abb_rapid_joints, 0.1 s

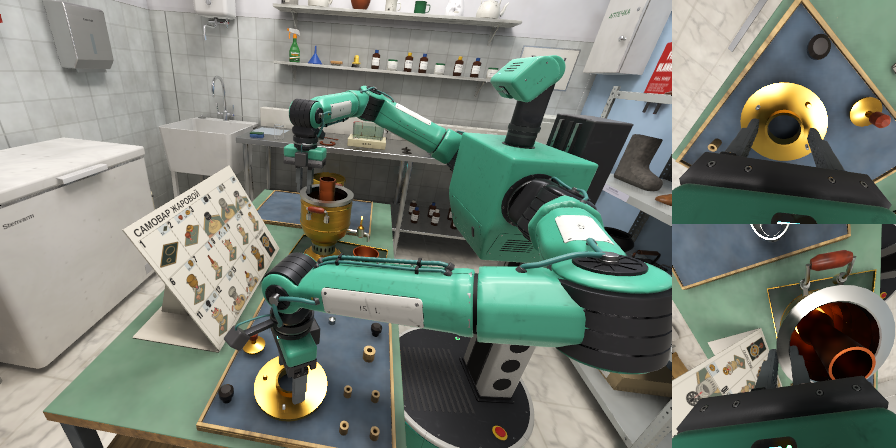R joints 112 15 -103 80 -67 87 -15, 627 -15 220, -1 0 -100, -98 22 1, 18. L joints 107 63 -120 90 98 -75 49, 600 470 42, 0 0 -100, 42 -91 0, 72. Torso joints 535. Base. Camera 557 852 541, -3 -90 -44, -100 0 8
T_ROB_R: MoveAbsJ [112.4,15.2,-102.8,80.2,-67.4,87.4,-15.3], vmax, fine, tool0;
T_ROB_R: g_MoveTo 18.0;
T_ROB_L: MoveAbsJ [107.0,63.1,-119.7,90.4,97.8,-75.4,49.3], vmax, fine, tool0;
T_ROB_L: g_MoveTo 72.1;
Set_torso [534.9];
Set_base [0.0,0.0,0.0];

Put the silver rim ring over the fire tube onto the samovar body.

T_ROB_R: MoveAbsJ [112.2,15.2,-102.8,80.2,-67.3,87.3,-15.3], vmax, fine, tool0;
T_ROB_R: g_MoveTo 0.5;
T_ROB_L: MoveAbsJ [106.5,63.1,-119.7,90.3,97.6,-75.0,49.3], vmax, fine, tool0;
